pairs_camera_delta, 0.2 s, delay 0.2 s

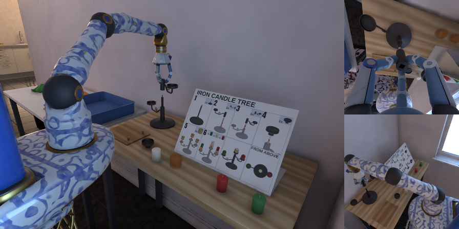R -53 -182 1146, 3 95 32, 54 25 -80, 18, tips 0 -18 145, 15 9 146, -14 8 146. Base. Camera 511, 1 -93 -37

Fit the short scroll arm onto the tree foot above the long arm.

position x=-2 y=+29 z=+10 rotation rx=-1.4 ry=+1.6 rz=-0.6 thumb thumb_x=+0 thumb_y=+24 thumb_z=-14 index index_x=-34 index_y=-20 index_z=-29 middle middle_x=+33 middle_y=-20 middle_z=-30 | base forward=+0 left=+0 turn_left=+0.0
